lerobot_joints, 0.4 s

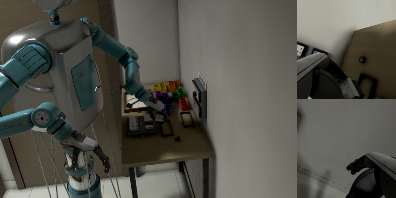R joints -47 46 40 144 47 -66 20, 276 -391 236, 0 0 -100, 100 0 0, 96, tips 15 -12 123, 21 106 124, 4 106 125. L joints 38 41 -81 115 0 -82 66, 390 186 89, 5 28 -96, -99 14 -1, 25, tips 15 -19 124, 15 -73 125, 6 -45 63. Torso joints 418. Base. Camera 683 -1116 841, -23 87 -43, 97 21 -8
{"right_j1.pos": -47.1, "right_j2.pos": 45.6, "right_j3.pos": 40.1, "right_j4.pos": 143.6, "right_j5.pos": 47.3, "right_j6.pos": -65.5, "right_j7.pos": 19.7, "right_grip.pos": 100, "right_thumb_x.pos": 15.0, "right_thumb_y.pos": -12.0, "right_thumb_z.pos": 123.1, "right_index_x.pos": 21.2, "right_index_y.pos": 105.6, "right_index_z.pos": 124.3, "right_middle_x.pos": 4.0, "right_middle_y.pos": 106.3, "right_middle_z.pos": 125.3, "left_j1.pos": 38.4, "left_j2.pos": 40.9, "left_j3.pos": -81.0, "left_j4.pos": 114.9, "left_j5.pos": 0.3, "left_j6.pos": -82.0, "left_j7.pos": 66.5, "left_grip.pos": 26, "left_thumb_x.pos": 15.3, "left_thumb_y.pos": -18.9, "left_thumb_z.pos": 124.1, "left_index_x.pos": 14.5, "left_index_y.pos": -72.9, "left_index_z.pos": 125.1, "left_middle_x.pos": 6.3, "left_middle_y.pos": -45.1, "left_middle_z.pos": 62.6, "t1.pos": 417.5, "forward.pos": 0.0, "left.pos": 0.0, "turn_left.pos": 0.0}

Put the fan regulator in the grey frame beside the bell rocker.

{"right_j1.pos": -47.0, "right_j2.pos": 45.7, "right_j3.pos": 40.0, "right_j4.pos": 143.5, "right_j5.pos": 47.3, "right_j6.pos": -65.6, "right_j7.pos": 19.7, "right_grip.pos": 100, "right_thumb_x.pos": 15.0, "right_thumb_y.pos": -12.0, "right_thumb_z.pos": 123.1, "right_index_x.pos": 21.2, "right_index_y.pos": 105.6, "right_index_z.pos": 124.3, "right_middle_x.pos": 4.0, "right_middle_y.pos": 106.3, "right_middle_z.pos": 125.3, "left_j1.pos": 29.0, "left_j2.pos": 39.0, "left_j3.pos": -77.9, "left_j4.pos": 117.7, "left_j5.pos": -4.1, "left_j6.pos": -100.9, "left_j7.pos": 83.7, "left_grip.pos": 10, "left_thumb_x.pos": 17.1, "left_thumb_y.pos": -39.1, "left_thumb_z.pos": 120.1, "left_index_x.pos": 17.2, "left_index_y.pos": -53.2, "left_index_z.pos": 120.4, "left_middle_x.pos": 6.3, "left_middle_y.pos": -45.1, "left_middle_z.pos": 62.5, "t1.pos": 417.5, "forward.pos": 0.0, "left.pos": 0.0, "turn_left.pos": 0.0}
